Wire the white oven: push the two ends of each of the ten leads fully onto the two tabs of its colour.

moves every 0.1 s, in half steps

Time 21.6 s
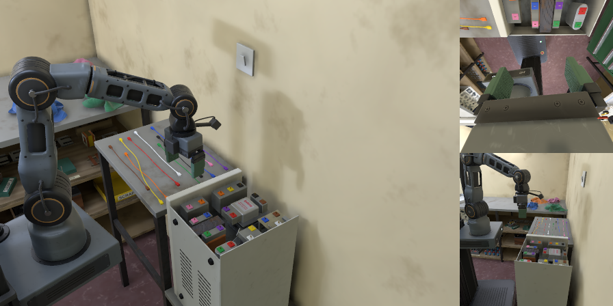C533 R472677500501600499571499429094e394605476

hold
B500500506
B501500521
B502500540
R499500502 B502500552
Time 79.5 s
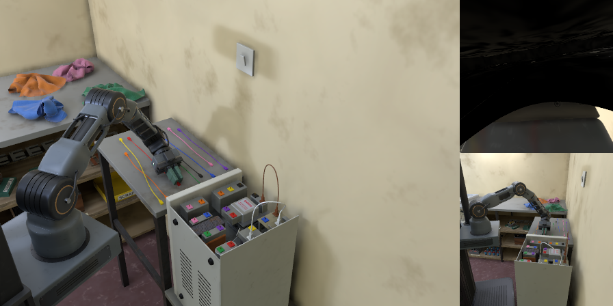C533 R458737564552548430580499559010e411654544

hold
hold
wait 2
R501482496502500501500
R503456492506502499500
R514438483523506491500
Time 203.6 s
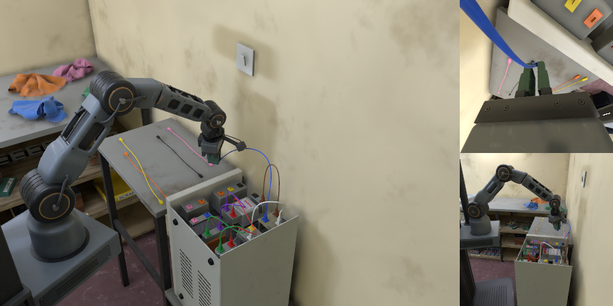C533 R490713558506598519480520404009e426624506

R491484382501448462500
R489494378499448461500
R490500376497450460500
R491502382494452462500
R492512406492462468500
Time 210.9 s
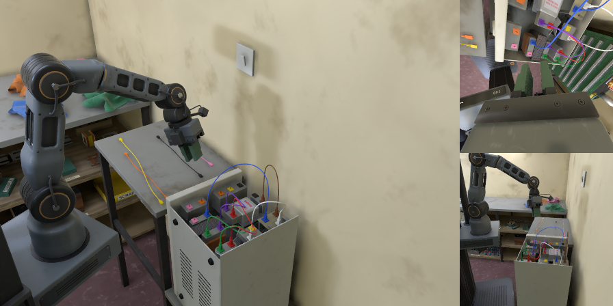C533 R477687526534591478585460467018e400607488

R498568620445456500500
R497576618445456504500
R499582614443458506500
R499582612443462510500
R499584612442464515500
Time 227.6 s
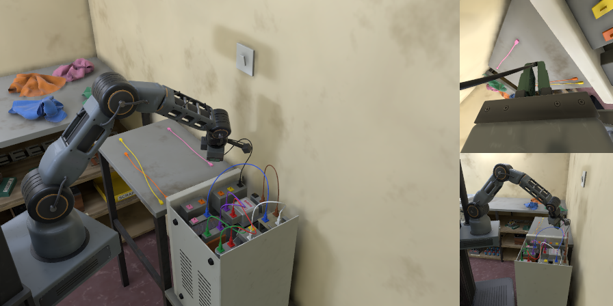C533 R491710558495590543501543410009e430625503

R549494381493470445500
R556498389490470446500
R581502417486468445500
R601512449483470446500
R605530475481472449500
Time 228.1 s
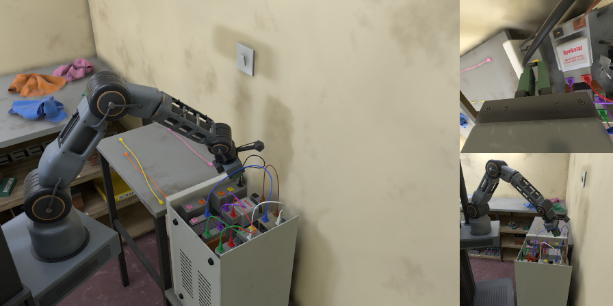C533 R510711536529589536544521413009e429620493

R593546489482476455500
R568548494484482463500
R544542498489488473500
R522526500494494487500
R509512501498498496500
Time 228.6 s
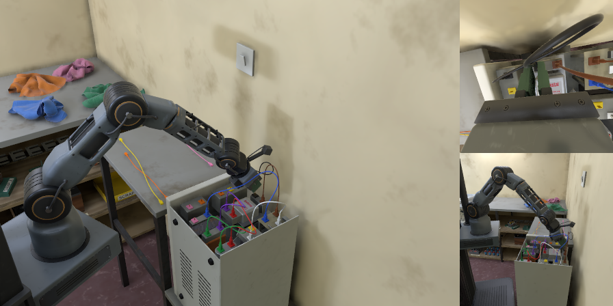C533 R523721535545584532557500418009e437628496

R502502501
hold
hold
hold
R493510496500500500507
R488520492499500502500
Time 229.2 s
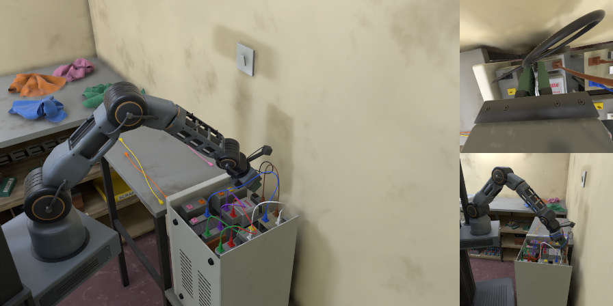C533 R523721535545584531557500418009e437628496

R488524490
R491520492
R493518496
R497514498
R500510500
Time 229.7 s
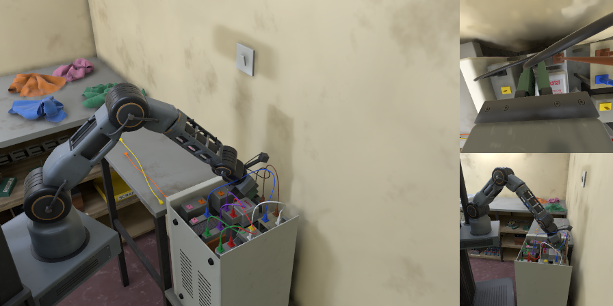C533 R521726533544584531557500418010e438629496

R500506500499500502500
R496502499492498512500
R492498497485498523500
R491498496479500532500
R491496496476500532500
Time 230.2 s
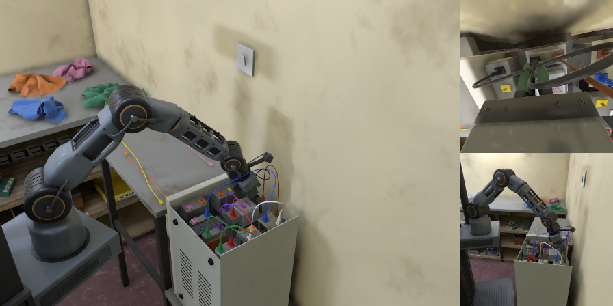C533 R520727533532592523557500418010e440632497

R492496497482500524500
hold
hold
hold
R499500502499500502490
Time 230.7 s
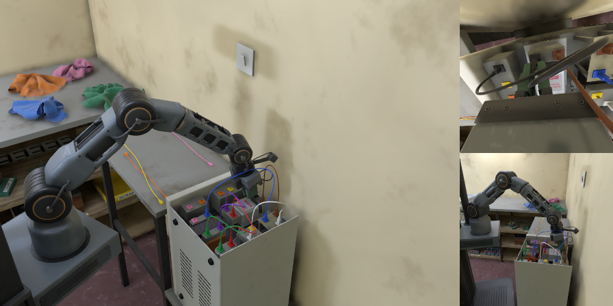C533 R520726533523596516557500418009e441634498

R502500504
hold
hold
hold
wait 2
R502506501
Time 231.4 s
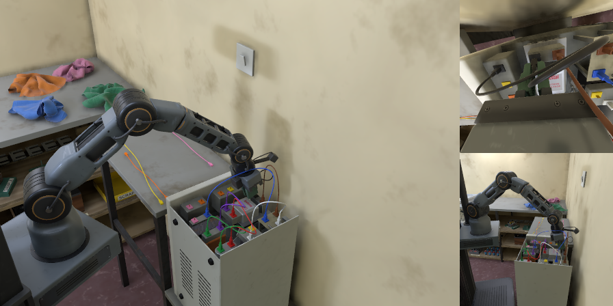C533 R520726533522596515557499418009e442634499

R502514501
R502520501
R502524501
R502528501
R502534501
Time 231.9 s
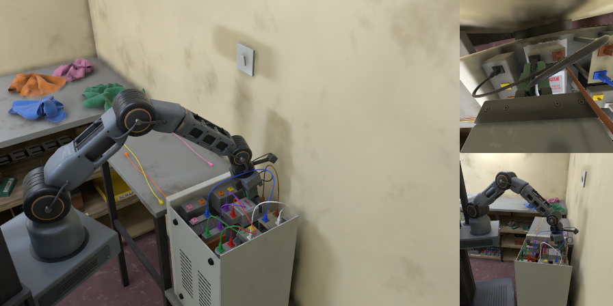C533 R520727533524596516557499418009e442635499

hold
hold
R500522500
R500514500
R500508500
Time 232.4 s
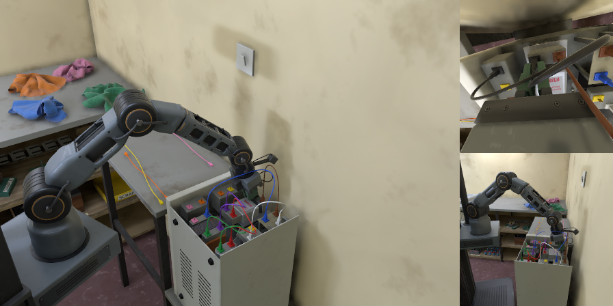C533 R520728533524596516557500418009e442635499

R500502500498500503510
R500502500499500502509
hold
hold
hold
